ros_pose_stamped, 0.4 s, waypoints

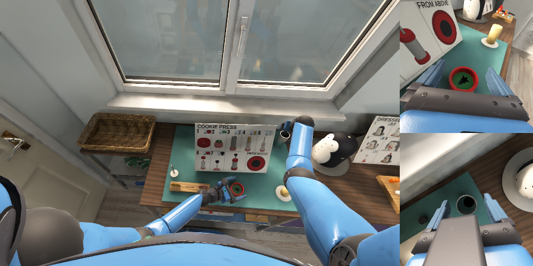R 702 -464 168, 47 -17 -87, -34 -94 0, 80. L 389 -179 62, 40 -84 -38, -90 -43 0, 94. Base. Camera 102 5 932, 58 4 -81, 7 -100 0
right_pose: {position: {x: 0.7020, y: -0.4641, z: 0.1684}, orientation: {x: 0.952, y: -0.168, z: 0.253, w: 0.044}}
right_gripper: {position: 0.0800}
left_pose: {position: {x: 0.3888, y: -0.1786, z: 0.0623}, orientation: {x: 0.702, y: -0.442, z: 0.472, w: 0.298}}
left_gripper: {position: 0.0940}
base: {forward: 0.0000, left: 0.0000, turn_left: 0.000}

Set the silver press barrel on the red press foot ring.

right_pose: {position: {x: 0.7037, y: -0.4629, z: 0.1676}, orientation: {x: 0.952, y: -0.167, z: 0.253, w: 0.044}}
left_pose: {position: {x: 0.3895, y: -0.1786, z: 0.0624}, orientation: {x: 0.702, y: -0.442, z: 0.472, w: 0.298}}
base: {forward: -0.0001, left: 0.0000, turn_left: 0.000}
